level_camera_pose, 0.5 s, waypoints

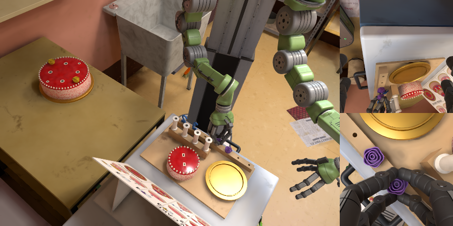R 300 921 633, 7 94 -33, -98 0 -22, 0, tips 19 -4 146, 18 9 147, -18 8 146, -18 -6 147. L 567 876 442, -58 81 6, -43 -25 -87, 126, tips 19 74 146, 18 -74 146, -18 -74 146, -18 74 146. Base. Camera 990, 7 77 64, 100 -10 0
R575730408507594467402500478000t500500500i500500500m500500500r500500500 L642719361442581506457475413126t500500500i500500500m500500500r500500500 B500500500

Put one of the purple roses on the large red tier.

R575725408t499510495i500483492m500484492r500517492 Lm500501500r500499500
